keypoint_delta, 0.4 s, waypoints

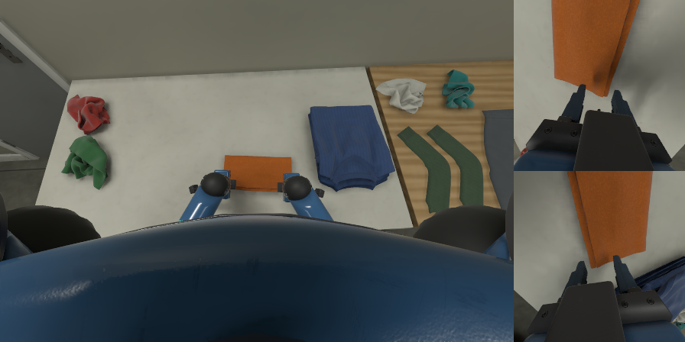R 116 819 254, 1 95 33, 1 -33 95, 50. L -115 819 266, 1 94 33, -1 33 -94, 50. Base. Head 0 69. Camera 1700, 0 93 36, 100 0 0

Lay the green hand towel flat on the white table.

R499451486501499471501515475 L500450487499500469499516473 B500502500
